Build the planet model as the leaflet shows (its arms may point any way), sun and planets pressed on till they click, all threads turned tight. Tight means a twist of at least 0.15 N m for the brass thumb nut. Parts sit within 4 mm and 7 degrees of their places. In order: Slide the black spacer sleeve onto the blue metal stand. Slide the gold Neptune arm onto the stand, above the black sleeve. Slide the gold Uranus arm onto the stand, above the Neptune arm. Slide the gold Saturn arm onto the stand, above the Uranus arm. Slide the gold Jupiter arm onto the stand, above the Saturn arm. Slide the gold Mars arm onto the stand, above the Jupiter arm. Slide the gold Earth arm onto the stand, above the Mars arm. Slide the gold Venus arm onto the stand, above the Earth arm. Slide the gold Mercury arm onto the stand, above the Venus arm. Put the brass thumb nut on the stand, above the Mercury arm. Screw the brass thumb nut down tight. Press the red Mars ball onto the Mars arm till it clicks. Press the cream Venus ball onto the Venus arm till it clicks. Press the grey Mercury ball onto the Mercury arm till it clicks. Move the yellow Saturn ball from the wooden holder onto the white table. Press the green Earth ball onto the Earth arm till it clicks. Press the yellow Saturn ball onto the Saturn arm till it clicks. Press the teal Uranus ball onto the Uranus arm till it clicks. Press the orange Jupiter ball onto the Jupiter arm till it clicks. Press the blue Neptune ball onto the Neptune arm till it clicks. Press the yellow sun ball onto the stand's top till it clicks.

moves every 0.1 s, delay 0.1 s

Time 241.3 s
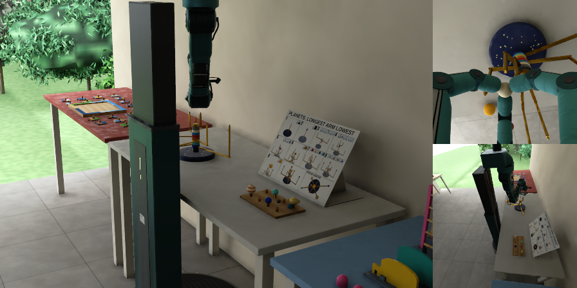C516 R481637873500600500481500402014t500486636i513508636m486508636e482610797

R501501500i498496498m502496498
R503508500501499500500i498496498m502496498
R505514501i498496498m502496498
R504515500500500501500i498496498m502496498
R501512500i498496498m502496498
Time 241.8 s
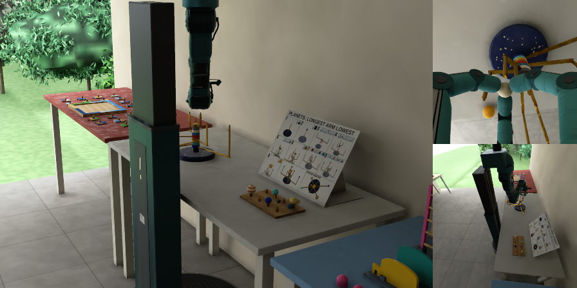C516 R482641873500600501481501402014t500486636i513508636m486508636e483610795

R500510500500500500500i498496498m502496498
R500507500i498496498m502496498
R500504499i498496498m502496498
Rt500502499i498496499m502496499
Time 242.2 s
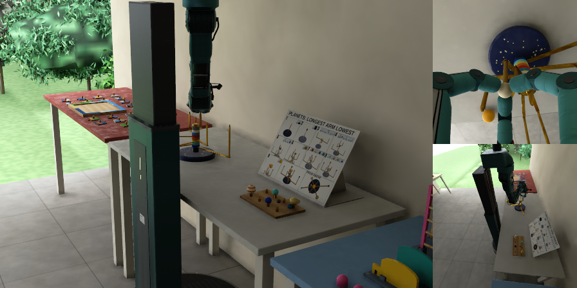C516 R482644873500600501481501402014t500485636i513508636m487508635e483611794

Ri498496498m502497499
Ri498496498m502497499
Rt500503498i498496498m501497499
Ri498496499m501497500
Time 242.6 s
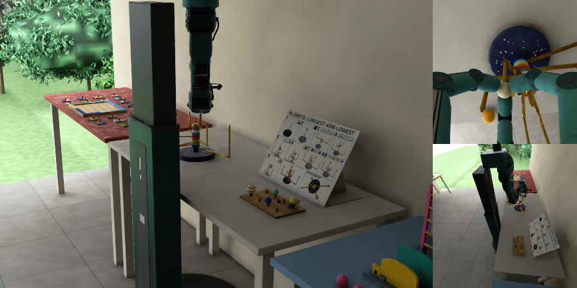C516 R482644873500600501481501402014t500485636i513508635m487508635e483611794

R499499500i498497499m501497500
R500494500t500504498i498497499m502496500
R500489501i498496498m502496498
R500486500i498496498m502496498
